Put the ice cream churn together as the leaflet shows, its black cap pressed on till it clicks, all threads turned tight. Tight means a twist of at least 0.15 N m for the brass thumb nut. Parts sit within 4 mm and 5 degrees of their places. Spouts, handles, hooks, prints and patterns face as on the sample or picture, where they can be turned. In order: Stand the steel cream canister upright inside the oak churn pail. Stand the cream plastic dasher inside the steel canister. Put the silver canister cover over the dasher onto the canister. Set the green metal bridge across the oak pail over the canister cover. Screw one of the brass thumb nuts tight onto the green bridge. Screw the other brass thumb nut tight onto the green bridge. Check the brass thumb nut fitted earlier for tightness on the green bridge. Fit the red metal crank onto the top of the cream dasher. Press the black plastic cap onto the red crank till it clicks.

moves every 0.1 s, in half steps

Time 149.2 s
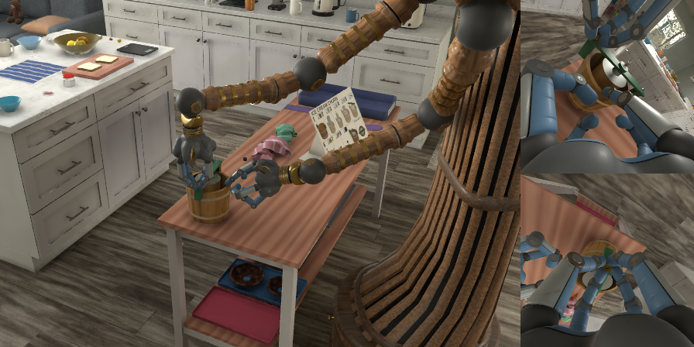C530 R451723625503599510426495567014t500484678i515497678m505518679r482504678e538649671 L475732640408531523470405508015t500500678i534500632m500466632r466500632e634668642

Rt501515491i482514489
R502498500500500500500
hold
hold
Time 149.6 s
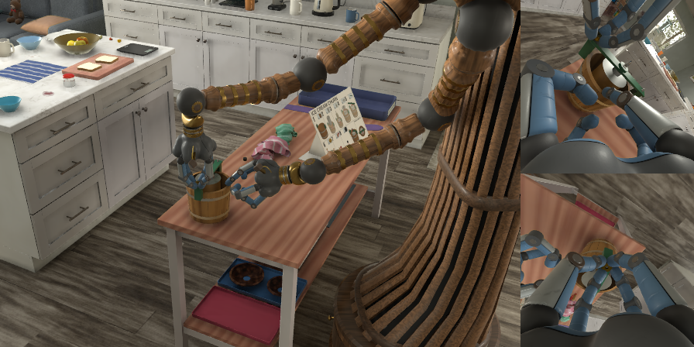C530 R450723625502599510425495566014t500484678i515498678m503518679r481504678e538650672 L475732640408531523470405508014t500500678i534500632m500466632r466500632e634668642

Lt500497499
Rt501513493i485510491m489478486r518488490
R504498499500498498500t500505497i494504496m496491495r507496496
R506498499501488496500t500499500i501500500m500501500r499500500
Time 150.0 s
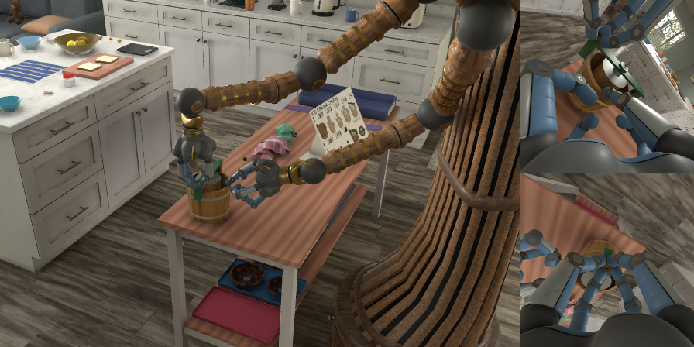C530 R450723625502599510424495565015t500484678i515498678m503518679r481504678e538649671 L475732640408531523470405508014t500500679i534500632m500466632r466500632e634668642

R506498499499482496500t500499500i501500500m500501500
R504498499498480498500t500498500i501500500m500502500r498499500
R502498498498480498500t500498500i502500500m500502500r498499500
R502498498500478498500t500495500i505500500m499504500r495499500
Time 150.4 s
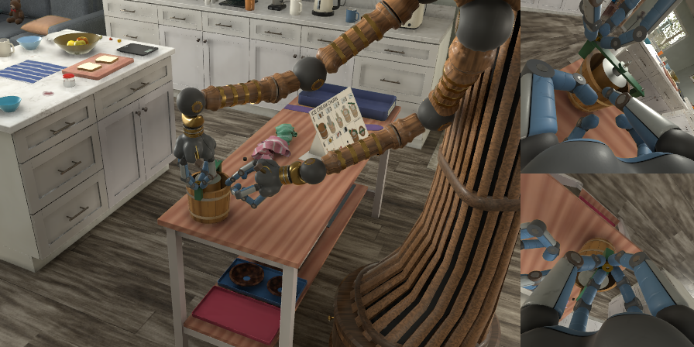C530 R451723625503599510415497553020t500482678i517498678m503521680r479505678e538649672 L475732640408531523470405508014t500500679i534500632m500466632r466500632e634668642

R502496500501462496500t500495500i506501500m498505499r495497500 Lt500498498
R502496500499442494500m497503499r497497500
R502498500497430491500t500498500r500497500
R502500500497430491500i502501501m499500500
